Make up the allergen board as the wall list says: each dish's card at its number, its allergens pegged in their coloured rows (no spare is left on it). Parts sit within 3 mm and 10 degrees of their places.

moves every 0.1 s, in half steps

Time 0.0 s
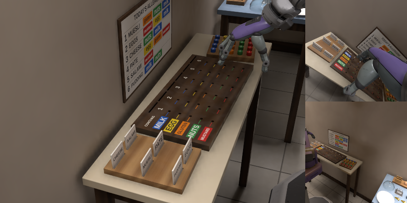C532 R553616487500600500407500536093t515490622i521603619m504605623r487605619l472601598e599571496

R500498502
B500504500
B500515500
B500530500
B500544500
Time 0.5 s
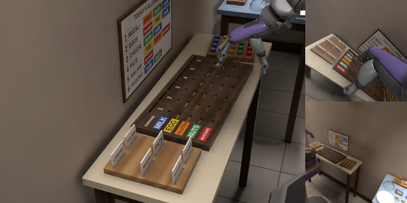C532 R550616480500600500407500536093t515490622i521603619m504605623r487605619l472601598e597571490

B500553500
B499555500
B499553500
B500546500
B500536500
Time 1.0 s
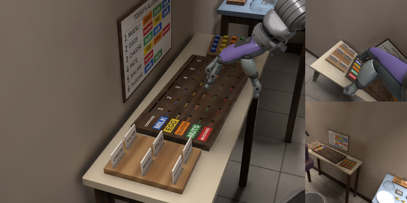C532 R541616456500600501407500536093t515490622i521603619m504605623r487605619l472601598e587571465

B500521500
hold
hold
hold
hold
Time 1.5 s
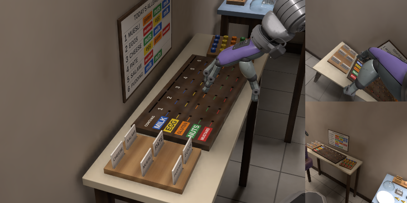C532 R539616452500600500407500536093t515490622i521603619m504605623r487605619l472601598e586571461

hold
hold
hold
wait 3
Re500502498
hold
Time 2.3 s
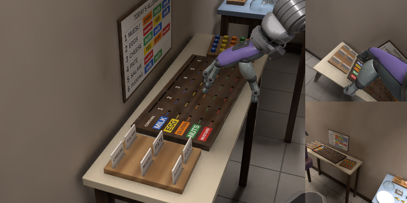C532 R539617452500600500407500536093t515490622i521603619m504605623r487605619l472601598e585571461

Re500502498
R500496502e499502496
Re499504496
Re498504499
Re498504499
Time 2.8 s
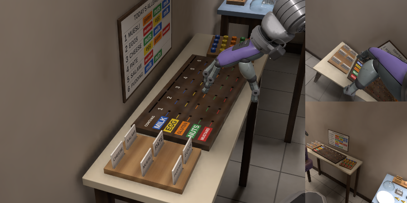C532 R539616452500600500407500536093t515490622i521603619m504605623r487605619l472601598e585572460

Re499506496
Re498506499
Re499506496
R500496502e497506497
Re497506497
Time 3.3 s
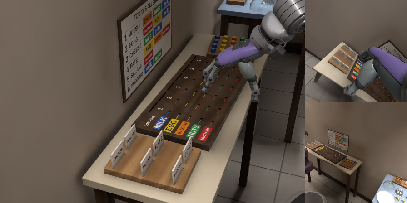C532 R539616452500600500407500536093t515490622i521603619m504605623r487605619l472601598e585573460

Re499506496
Re497506497
Re499508494
Re499508494
Re499508496
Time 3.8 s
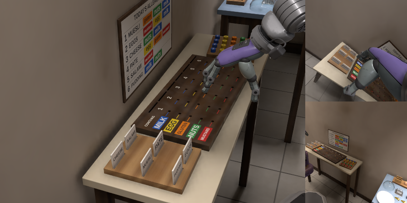C532 R539616452500600500407500536093t515490622i521603619m504605623r487605619l472601598e585574460

Re497508497
Re497508497
Re497508497
Re497508497
Re497508497
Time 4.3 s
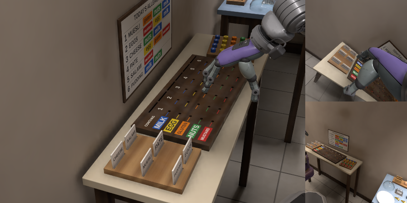C532 R539616452500600500407500536093t515490622i521603619m504605623r487605619l472601598e584576459

Re497508497
Re497508497
Re497508497
Re497508495
Re497508495
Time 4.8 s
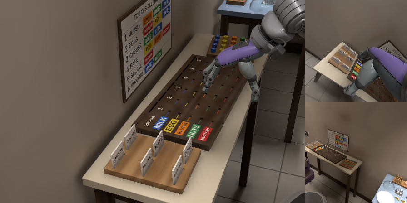C532 R539616452500600500407500536093t515490622i521603619m504605623r487605619l472601598e583578459

Re497508495
Re495508497
Re495508497
Re497506497
Re497506497
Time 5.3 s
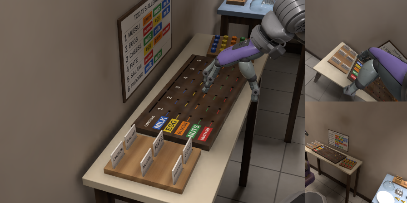C532 R539616452500600500407500536093t515490622i521603619m504605623r487605619l472601598e583579458

Re497506497
Re497508495
Re497508495
Re497508495
Re497506497
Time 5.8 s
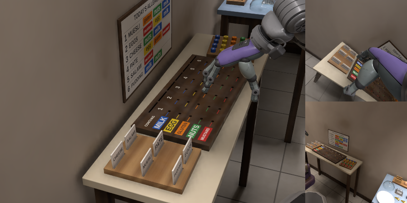C532 R539616452500600500407500536093t515490622i521603619m504605623r487605619l472601598e582580458

Re497506497
R500500502e497506497
Re499506496
Re499506496
Re497506497
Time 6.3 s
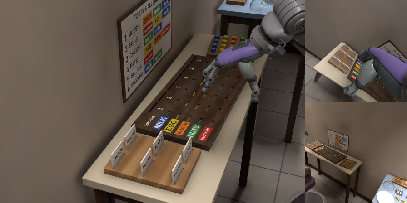C532 R539616452500600500407500536093t515490622i521603619m504605623r487605619l472601598e581582457

Re499504496
Re497504497
hold
Re499504496
hold
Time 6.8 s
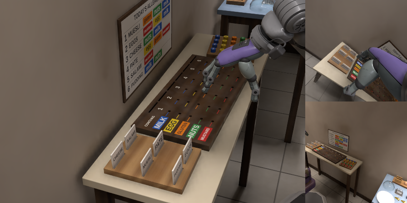C532 R539616452500600500407500536093t515490622i521603619m504605623r487605619l472601598e581582457

Re500504498
hold
hold
hold
hold
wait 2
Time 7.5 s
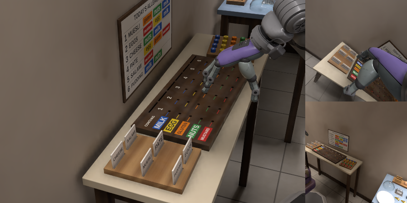C532 R539616452500600500407500536093t515490622i521603619m504605623r487605619l472601598e581582457

Ri501500500m501500500r500487503l500496502
Ri502500500r500461499l501477507
Rm502500500r502436478l506450499
Rr503443462l509442480
Ri501500500r503466461l508455468
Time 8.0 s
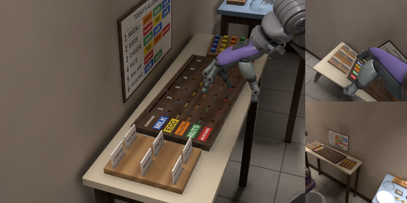C532 R539616452500600500407500536093t515490622i523603619m506605623r489544603l476554600e581582457

Rr502488476l505479474
Rl502494489
Rt500501500m500499500r501499496l502498493
R500502502t500505500i500496501m500496500r500499498
R496506501t500508500i500493502m500492500
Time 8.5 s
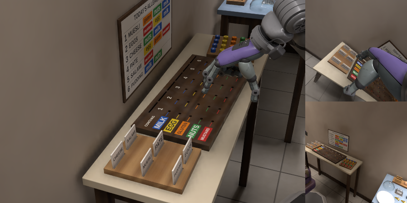C532 R539616452500600500407500536093t515492622i524602619m506604623r492532579l481533572e581582457

R488518501t500510500i500491503m500490500
R478532503t500511500i500493502m500489500
R470556503t500511500i500493502m500489500
R462578505t500511500i500492501m500489500
R460598506t500509500i500490501m500489500
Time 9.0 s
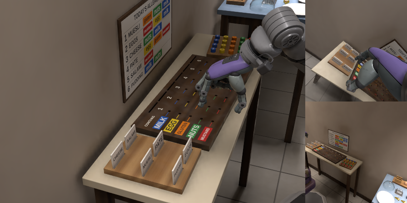C532 R533627452500600500407500536066t515508622i524590623m506588623r491531578l481532571e576591457

R460610506t500507500i500489500m500489500
R460610504t500506500i500489500m500488500
R458606504t500505500i500489500m500493500
R458588504t500505500i500495500m500495500
R462568503t500506500i500495500m500497500
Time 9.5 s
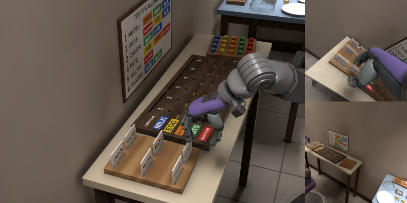C532 R523652452501600500407500536041t515517622i524574623m506573623r491531578l481532571e568613458

R460546504t500507500i500496500
R460526504t500504499i500494500m500495499r500500499l501500499
R460508504t500499500i500499500m500499500l501500500
R460502504t500501500
R460498504t500502500i500501500
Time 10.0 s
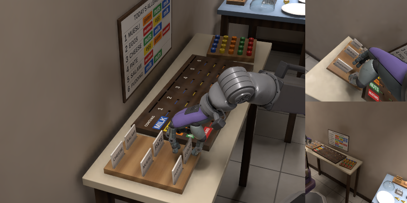C532 R514658453500600500407500536033t515522622i524570623m506569623r491531578l482532570e560618458

R460498504
R460498504
R460498504
R460498504
R460498504
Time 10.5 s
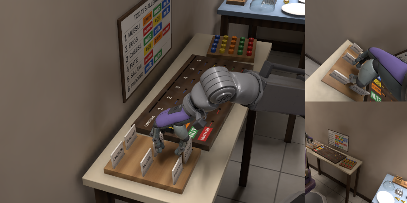C532 R503658453500600500407500536031t515524622i524570623m506570623r491531578l482532570e550618458

R460498504
R460498504
R462498503
R464498505
R470502503
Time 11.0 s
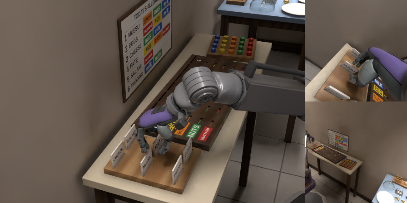C532 R493659454500600500407500536031t515524622i524570623m506570623r491531578l482532570e541618458

R476506504
R486510501
R494510501
hold
hold
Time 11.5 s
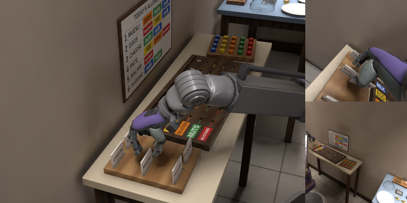C532 R490661454500600500407500536031t515524622i524570623m506570623r491531578l482532570e538619458

hold
hold
hold
hold
R500498502
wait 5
R502496501
hold
hold
R502498501
hold
hold
R500502502t500502500i500497500m500497500
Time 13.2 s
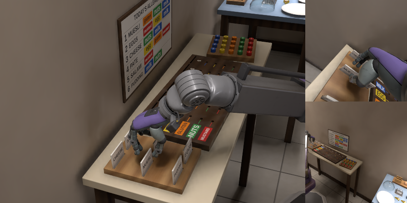C532 R490661454500600500407500536031t515524622i524570623m506570623r491531578l482532570e538619459

R500508502498500500500t500505500i500495500m500495500
R500516502i500495500m500495500
R501524504t499504500i500495500m500495500
R501526504t499504500i500495500m500495500
R500524502t500504500i500495499m500495500
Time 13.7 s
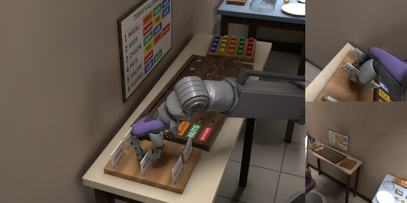C532 R490666454500600500407500536017t515531622i524563623m506562623r491531578l482532570e538623459

R500516502t500504500i500495499m500495500
R502510501t500504500m500495500
R502502501t500504500i500499500m500495500
Rt500504500m500495500
Rt500504500m500495500
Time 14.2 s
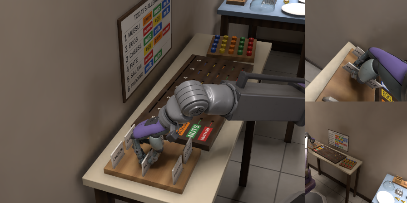C532 R490668454500600500407500536005t515537622i524559622m506555623r491531578l482532570e538626459

Rt500504500i500496499m500496500
Rt499500500m500499500
Rt500499500i500496499
Ri500497499
Ri500497499
